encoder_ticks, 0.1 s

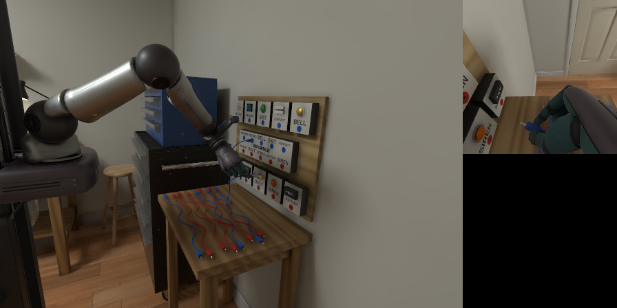R joints 39 66 63 98 70 -80 2, 635 -93 192, 63 -3 -78, -24 -96 -16, 1, tips 16 35 125, 16 58 126, 6 45 63, -10 43 56, -22 42 51. Torso joints 729. Base. Camera 200 -785 456, 46 86 -23, 89 -46 4
2489,2796,2760,3162,2848,1132,2070,1,16,35,125,16,58,126,6,45,63,-10,43,56,-22,42,51,729,0,0,2048

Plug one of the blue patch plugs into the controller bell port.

2507,2740,2832,3182,2880,1187,1961,0,18,44,122,18,48,123,6,45,63,-11,43,55,-22,42,51,728,0,0,2048
